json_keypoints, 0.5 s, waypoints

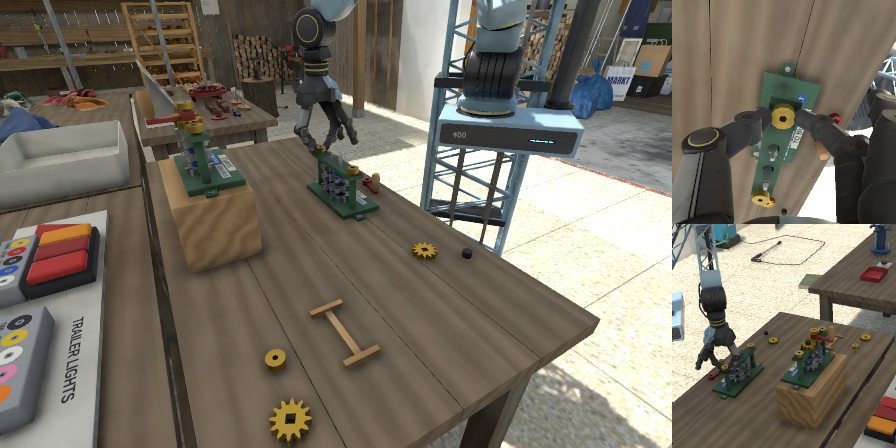R 332 -412 135, 0 0 -100, -87 50 0, 23, tips 0 -25 176, 30 99 175, 0 21 178, -30 99 175. Base. Camera 1179 -36 436, -79 -31 -52, -36 93 -2
{"arm": {"points": [332.2, -412.4, 254.9, 350.6, -423.1, 134.9, 313.7, -401.8, 134.9], "thumb": [0.0, -25.1, 175.6], "index": [30.3, 99.0, 175.1], "middle": [0.0, 20.7, 177.8], "ring": [-30.3, 99.0, 175.1]}, "base": [0.0, 0.0, 0.000]}

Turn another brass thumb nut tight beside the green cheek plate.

{"arm": {"points": [333.8, -409.5, 254.6, 357.5, -407.5, 134.6, 309.7, -412.5, 134.6], "thumb": [0.0, -28.5, 175.7], "index": [30.3, 98.8, 175.2], "middle": [0.0, 23.7, 178.4], "ring": [-30.3, 98.9, 175.2]}, "base": [-0.2, 0.0, 0.000]}
